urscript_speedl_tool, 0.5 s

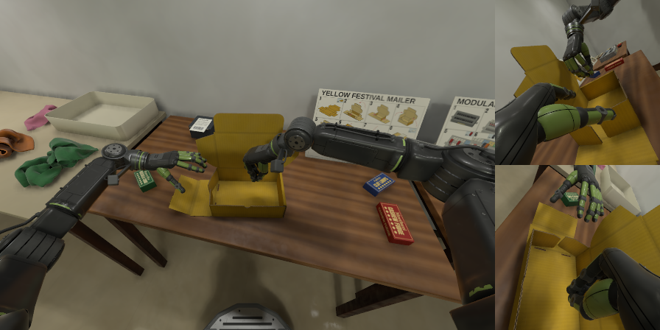R 25 448 388, 0 100 0, -90 0 45, 0, tips 14 39 123, 22 48 125, 4 50 125, -12 51 122, -28 53 109. L -203 475 407, 58 81 -4, -81 57 -16, 63, tips 67 -38 116, 22 -112 122, 4 -121 122, -15 -125 114, -36 -117 92. Base. Head 0 45. Camera 585, 0 71 71, 100 0 0

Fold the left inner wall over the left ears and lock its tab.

speedl(in_tool([0.000, 0.000, 0.001, 0.00, 0.00, 0.00]), a=5) # right
rq_move(255) # right
set_thumb([0.000, 0.000, 0.000]) # right
set_index([0.000, 0.000, 0.000]) # right
set_middle([0.000, 0.000, 0.000]) # right
set_ring([0.000, 0.000, 0.000]) # right
set_little([0.000, 0.000, 0.000]) # right
speedl(in_tool([0.000, 0.001, 0.000, 0.00, 0.00, 0.00]), a=5) # left
rq_move(0) # left
set_thumb([-0.041, 0.022, 0.001]) # left
set_index([0.001, 0.007, 0.002]) # left
set_middle([0.000, 0.008, 0.002]) # left
set_ring([0.001, 0.023, 0.005]) # left
set_little([0.008, 0.015, 0.010]) # left
set_base([0.000, 0.000, 0.000])
set_head([0.00, 0.00])
